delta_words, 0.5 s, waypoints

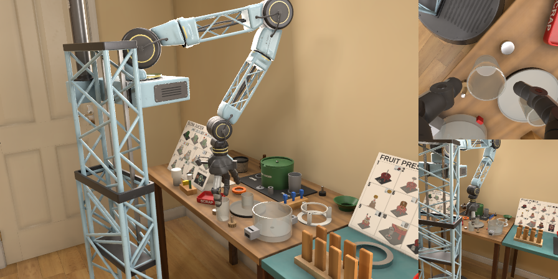R 24 605 1410, 1 100 3, 33 -3 94, 74, tips 0 -50 176, 30 123 158, 0 47 178, -30 123 158. Camera 707, -1 25 97, 100 5 0

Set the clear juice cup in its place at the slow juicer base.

R left 1 down 23 tipaway 0 close 2t500501500i500501498m500500501r500501498
